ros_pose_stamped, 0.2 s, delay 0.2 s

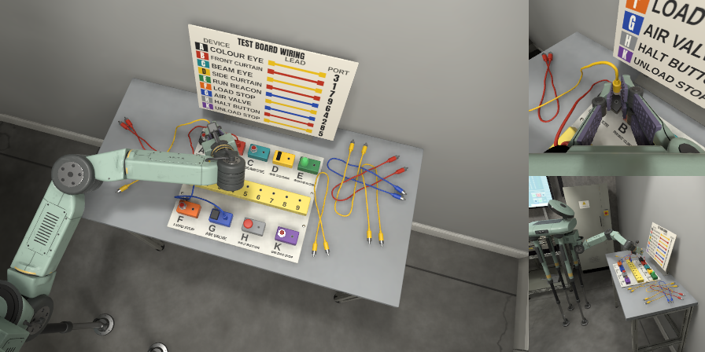R 864 -179 980, 55 59 -60, 73 -68 1, 13. Base. Camera 466 -543 2020, 31 15 -94, 43 -90 -1
pose: {position: {x: 0.8642, y: -0.1791, z: 0.9798}, orientation: {x: -0.818, y: -0.359, z: -0.413, w: 0.177}}
gripper: {position: 0.0128}
base: {forward: 0.0000, left: 0.0000, turn_left: 0.000}

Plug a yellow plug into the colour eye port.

pose: {position: {x: 0.8646, y: -0.1799, z: 0.9557}, orientation: {x: -0.819, y: -0.359, z: -0.413, w: 0.175}}
gripper: {position: 0.0078}
base: {forward: 0.0002, left: 0.0001, turn_left: 0.000}
